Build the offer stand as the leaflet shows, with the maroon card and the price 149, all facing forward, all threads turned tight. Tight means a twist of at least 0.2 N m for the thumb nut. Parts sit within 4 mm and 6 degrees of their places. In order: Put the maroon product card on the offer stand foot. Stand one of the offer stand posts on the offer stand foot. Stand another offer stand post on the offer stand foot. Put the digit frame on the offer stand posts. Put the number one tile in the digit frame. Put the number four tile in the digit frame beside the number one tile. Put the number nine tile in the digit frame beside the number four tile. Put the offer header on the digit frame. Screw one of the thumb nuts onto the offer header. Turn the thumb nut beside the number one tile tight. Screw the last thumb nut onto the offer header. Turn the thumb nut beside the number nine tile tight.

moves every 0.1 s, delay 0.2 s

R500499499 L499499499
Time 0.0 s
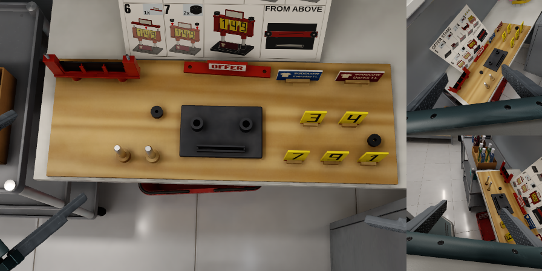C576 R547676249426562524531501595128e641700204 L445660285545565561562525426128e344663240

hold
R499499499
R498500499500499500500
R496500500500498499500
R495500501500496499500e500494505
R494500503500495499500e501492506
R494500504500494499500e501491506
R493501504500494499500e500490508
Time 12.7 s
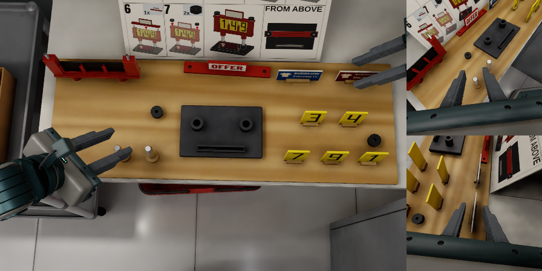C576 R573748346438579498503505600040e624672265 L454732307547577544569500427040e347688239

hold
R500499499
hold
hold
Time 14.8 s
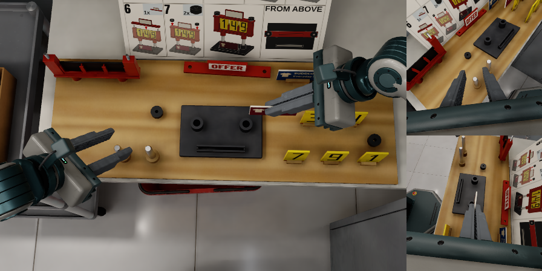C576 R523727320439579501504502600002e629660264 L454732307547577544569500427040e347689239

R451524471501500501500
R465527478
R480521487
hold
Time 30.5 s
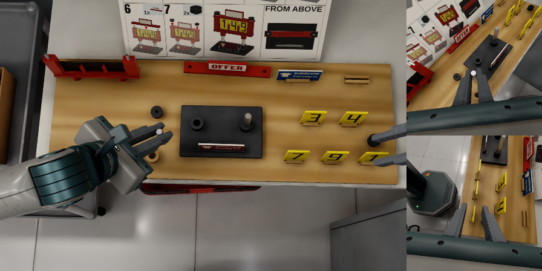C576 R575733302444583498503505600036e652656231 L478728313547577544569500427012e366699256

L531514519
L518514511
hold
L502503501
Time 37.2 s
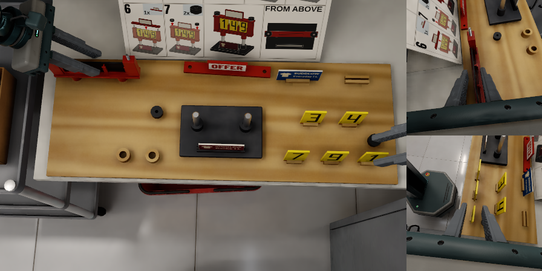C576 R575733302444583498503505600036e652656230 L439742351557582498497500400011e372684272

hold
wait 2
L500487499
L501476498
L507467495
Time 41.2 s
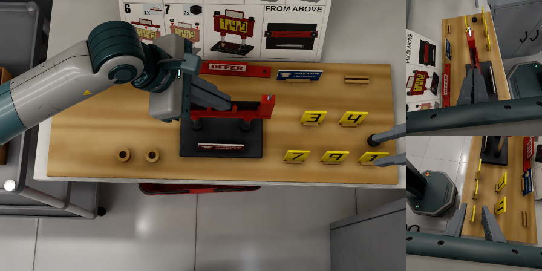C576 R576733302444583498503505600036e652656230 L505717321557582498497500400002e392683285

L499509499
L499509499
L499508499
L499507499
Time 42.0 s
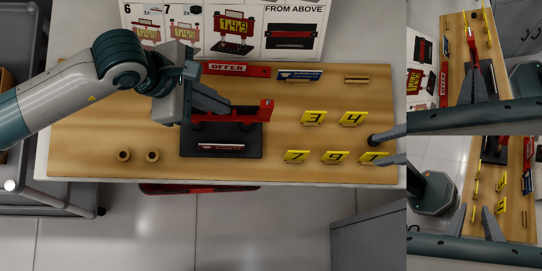C576 R576733302444583498503505600036e652656230 L505723321557582498497500400002e393686283

L499500499
hold
hold
hold
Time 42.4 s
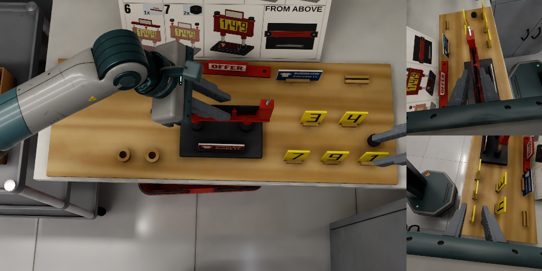C576 R576733302444583498503505600036e652656231 L505724321557582498497500400024e393686283

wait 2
R499511499 L499486499
R498521499 L497473499501499500500
R498526499 L492463499501495499500
R498521499 L484460499500490498500
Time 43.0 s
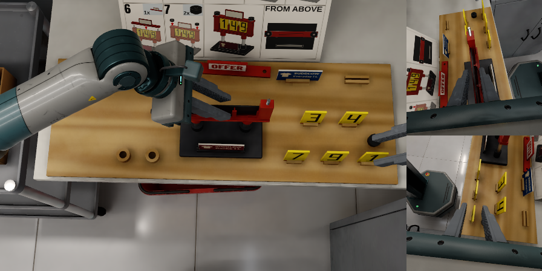C576 R576734302444583498503505600036e652656231 L505723321557582498497500400024e393686283

R498513498 L470459498500486497500
R498505499500500499464 L456460497500483497500
L444466495500483497500
L437473493500483497500
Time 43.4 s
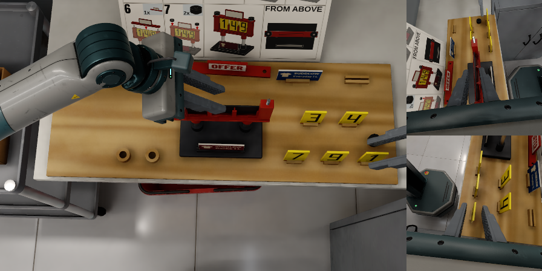C576 R575742302444583498503505600036e651659232 L501711321558581504506500400024e388680283

R499499499500500500500 L434483490500483497500
L433491487500484497500
L432498484501484497500
L434502483501484497500
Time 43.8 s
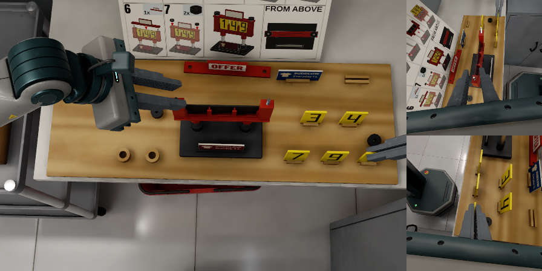C576 R575742302444583497503505600003e651659232 L479701319559579517527500404024e365676270

L441503483501486498500
L452502486501489498500e463488455
L469501490500493499500
hold
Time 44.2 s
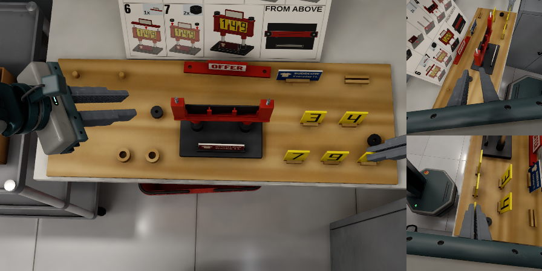C576 R575742302444583498503505600003e651659232 L459702315558577528543500410024e349673252

hold
hold
hold
hold
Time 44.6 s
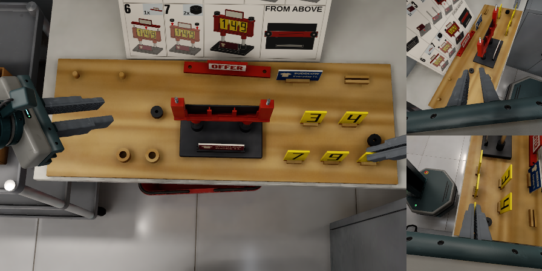C576 R575742302444583497503505600003e651659232 L453702313557576530547500412024e346672248

hold
hold
hold
R499499499 L501499499
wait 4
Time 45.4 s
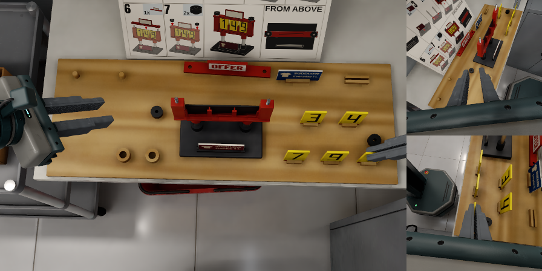C576 R575742302444583497503505600003e651659232 L454702313557577530547500412024e346672248

R498488499
R495476497501500499500e501488501
R486468492501500498500
R475465487
R462464483500499498500
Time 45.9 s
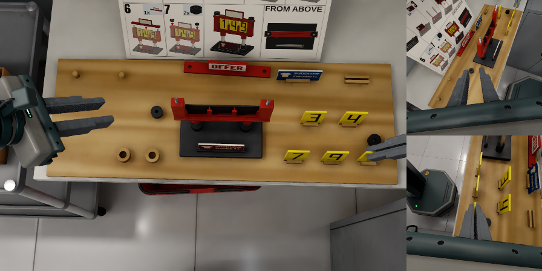C576 R574738302445583498503504600003e652657232 L454702313557577530547500412024e346672248

R452461483501499498500
R444460487 L499500499
R440460493501500499500
R438463502e478489542
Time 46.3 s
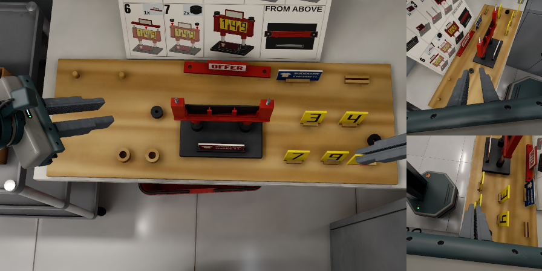C576 R562727298447585499503503600003e651653235 L454702313557577530547500412024e346672248

R436466509e472488549
R435470516501500500500
R434474521
R434478524
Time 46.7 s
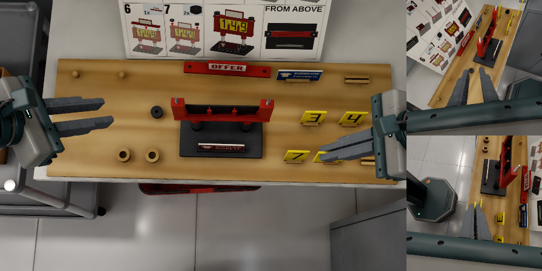C576 R542715299448585499503503600003e643649249 L453702313557577530547500412024e346672248

R434481526501500501500
R434484528502500502500e449492551
R433486528e447493548
R433488527502501502500
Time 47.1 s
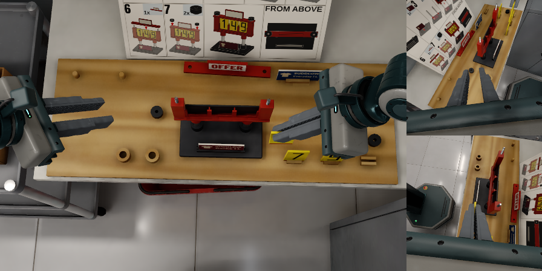C576 R524709306448585499503503600003e632648263 L453702313557577530547500412024e346672248

R434490525502501502500
R440493522502500503500
R450496517502500503500
R468498510
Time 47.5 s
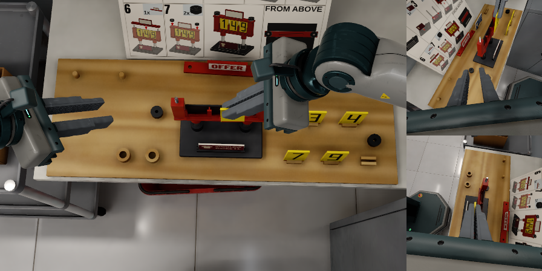C576 R503705315447584500503502600003e615646277 L453702313557577530547500412024e346672248

R484499504
hold
hold
hold
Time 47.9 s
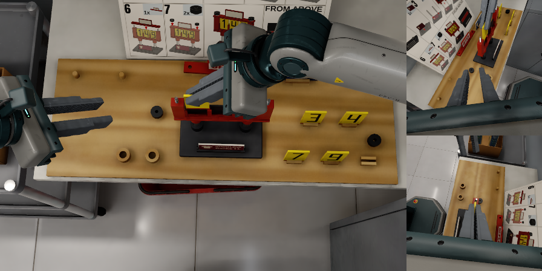C576 R489705320445583501503500600003e605646284 L453702313557576530547500412024e346672248

hold
hold
hold
hold
R502499498
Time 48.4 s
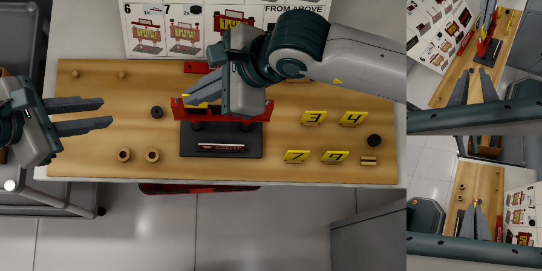C576 R489705320444583502503500600003e604647284 L453702313557576530547500412024e346672248

hold
R502499499
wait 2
R501503499
R500506500500501501500
R500508500
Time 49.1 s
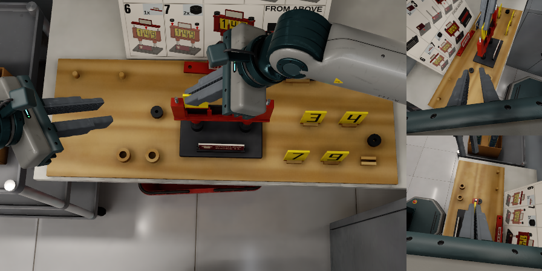C576 R489705320444583502503500600003e605647284 L453702313557576530547500412024e346672248

R500508500
R501509499
R501510499
R501512499
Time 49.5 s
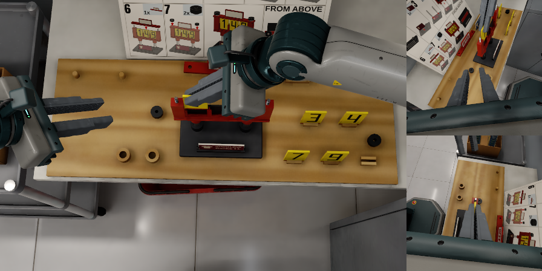C576 R489707320444583502503500600003e605648284 L453702313557576530547500412024e346672248

R501515499
R500517499
R500518499
R501514499e497506501
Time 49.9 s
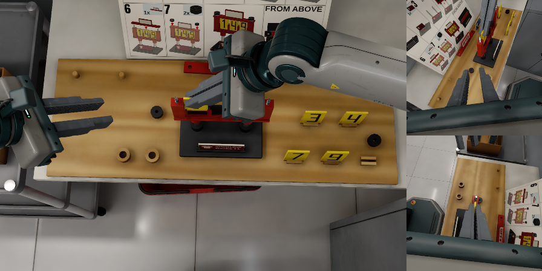C576 R489711320444583502503500600003e605651284 L453702313557576530547500412024e346672248

R501510499
hold
hold
hold
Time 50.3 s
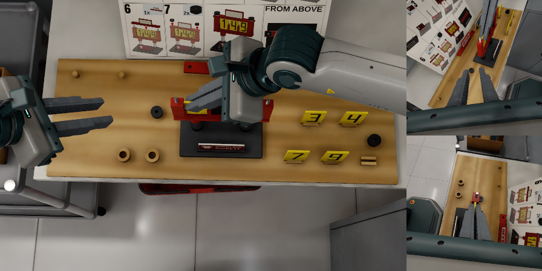C576 R489716321444583502503500600003e604653284 L453702313557576530547500412024e346672248

hold
R501501499500500500519
R501500499
hold
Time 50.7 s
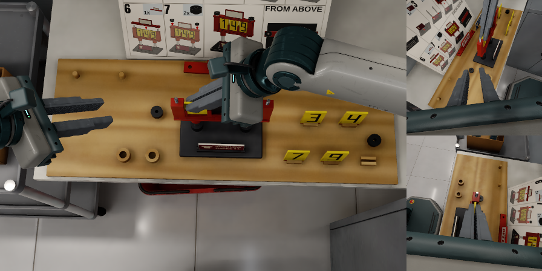C576 R489717321444583502503500600018e604653284 L453702313557576530547500412024e346672248

hold
hold
hold
hold
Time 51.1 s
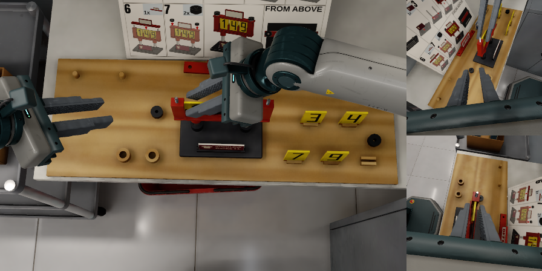C576 R489717321444583502503500600022e604653284 L453702313557576530547500412024e346672248

R501485498500500500514
R502473497
R506467493500500501500
R514471487499500501500
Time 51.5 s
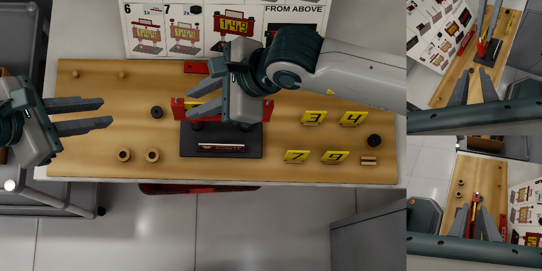C576 R489715320444583502503500600036e604653284 L453702313557576530547500412024e346672248

R527480478
R540489472499500502500
R552499468
R560507468498500502500e553508459
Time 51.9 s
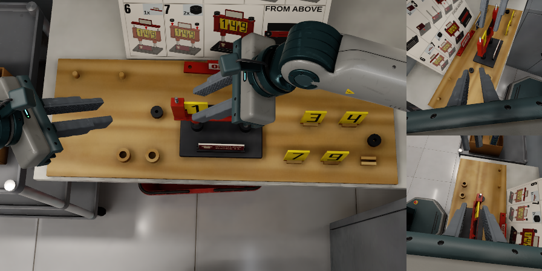C576 R494706316443582502504501600036e609648281 L453702313557576530547500412024e346672248

R565514474e551509456
R567519480498499502500e549510453
R567524489e543514454
R567526497e536516457
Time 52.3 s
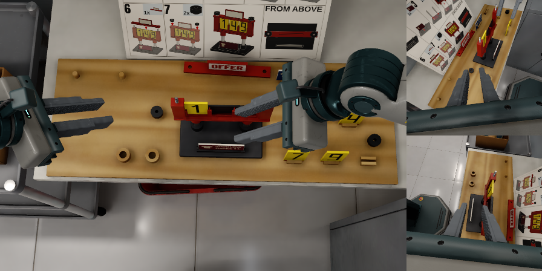C576 R516710307441581501504502600036e630650265 L453702313557576530547500412024e346672248

R566528506499500501500e529515462
R565529513499500501500e522513469
R563530519499500501500
R561530524499500501500
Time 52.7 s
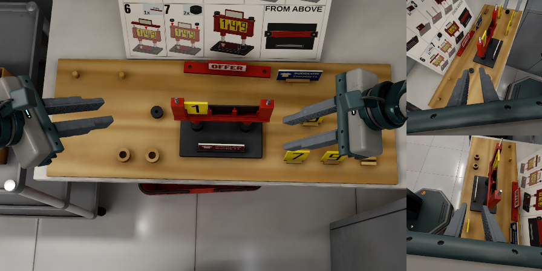C576 R534717307440580500503503600036e639654254 L453702313557576530547500412024e346672248

R560528528
R558527529
R551524527500500500500
R541520523
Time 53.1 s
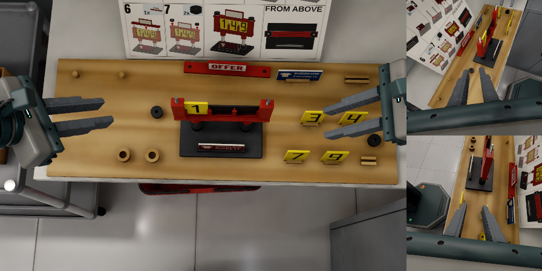C576 R554727315439579498503504600036e643658247 L453702313557576530547500412024e346672248

R526513515500501500500
R514506507
hold
hold
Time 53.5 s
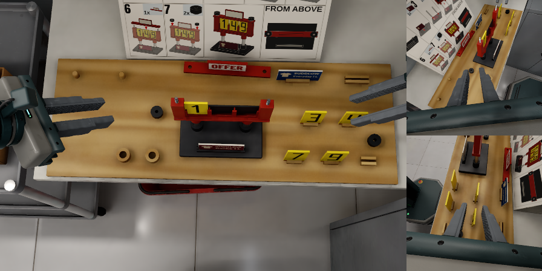C576 R567733322438579498503505600036e643662247 L454702313557577530547500412024e346672248

hold
hold
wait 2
R499499500
R498499500
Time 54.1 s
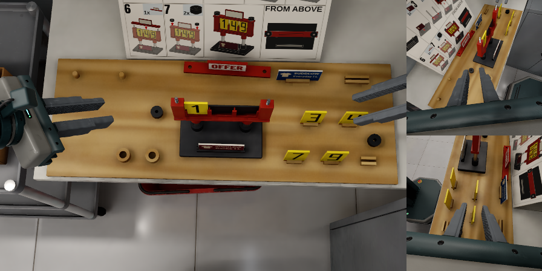C576 R568734322438579499504505600036e643662247 L454702313557577530547500412024e346672248

hold
hold
hold
R500510499500499500500
R500520499
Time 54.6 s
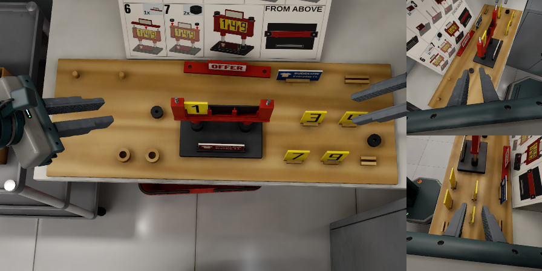C576 R567734323438579499504505600036e642662247 L454702313557577530547500412024e346672248

R500524498
R499521499e494508506
R499513498
R499506499500500500500
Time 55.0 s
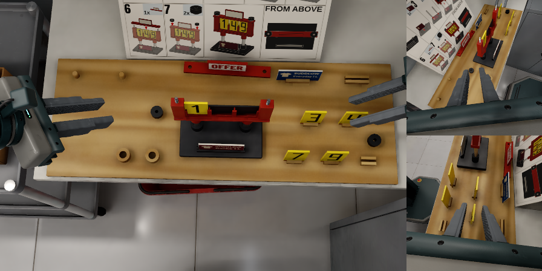C576 R567739323438579498503505600036e641664248 L453702313557577530547500412024e346672248

hold
R500500499500500500464
hold
hold
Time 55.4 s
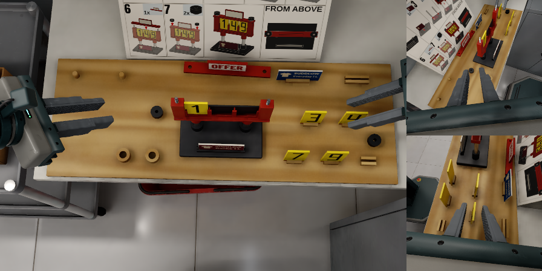C576 R567742323438579498503505600027e641665248 L454702313557577530547500412024e346672248

hold
hold
hold
R499486499
R497473499
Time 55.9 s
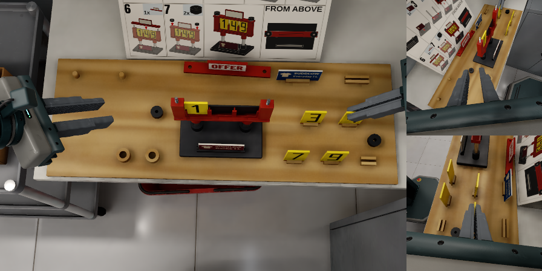C576 R567742323438579498503505600003e641665248 L453702313557577530547500412024e346672248

R490461495
R480455489
R468452483501500500500
R459451480
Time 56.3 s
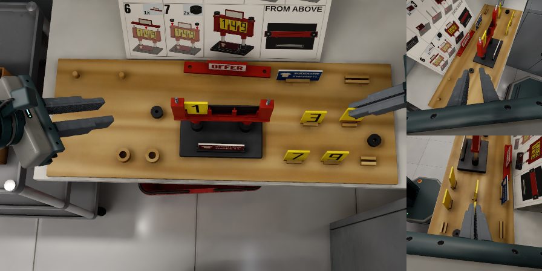C576 R565734322438579498503505600003e642663248 L454702313557577530547500412024e346672248

R452452478e499480506
R447454478e494480513
R443456481
R440459484501499501500
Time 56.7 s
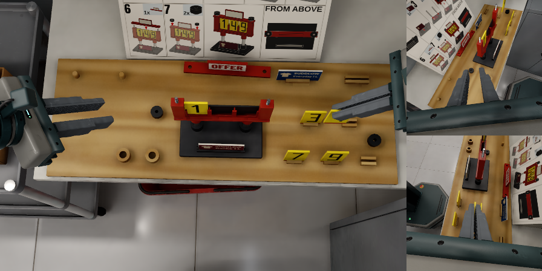C576 R550717316439579499503504600003e643655248 L454702313557577530547500412024e346672248

R438463488
R436466493501500501500
R434470500
R432476507501500500500e460485544
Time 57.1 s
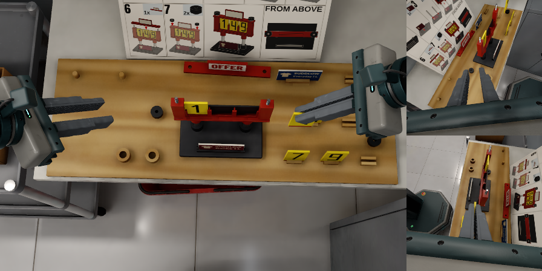C576 R533706312439579499503503600003e639651254 L453702313557577530547500412024e346672248

R433486514
R437496519502500500500
R451508518
R466515514
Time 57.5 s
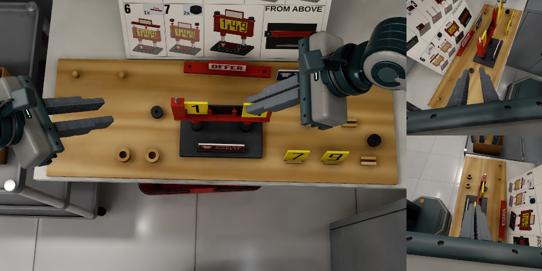C576 R512700315439579500503502600003e627647268 L453702313557577530547500412024e346672248

R482514507
R493509502
hold
R500501499
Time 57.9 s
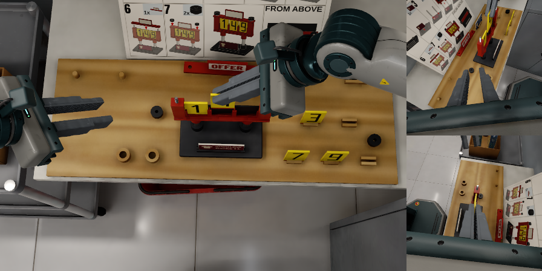C576 R501704320439579501503501600003e616648276 L453702313557576530547500412024e346672248

R500500499501500500500
hold
hold
R501502499
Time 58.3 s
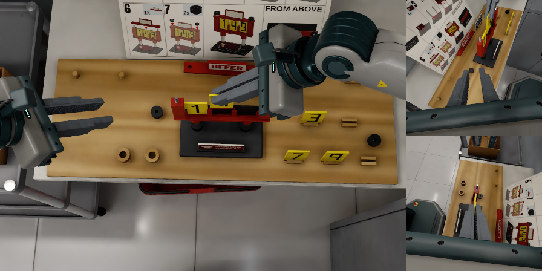C576 R500704320439579501503501600003e616649277 L453702313557576530547500412024e346672248

R501506499
R501508500500501500500
R501509500
R501509500
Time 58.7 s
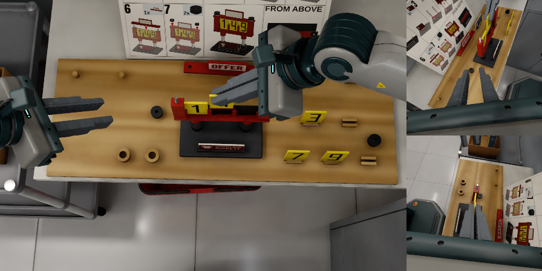C576 R500706320439579502503500600003e616650277 L453702313557576530547500412024e346672248

R501510499
R501513498
R501516498
R500517499
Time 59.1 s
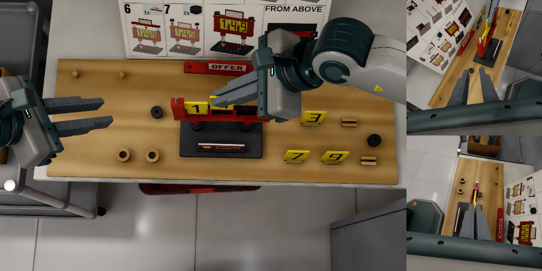C576 R501709320439579502504500600003e616651277 L453702313557576530547500412024e346672248

R500517499
R500514499
R501510499
R501505499
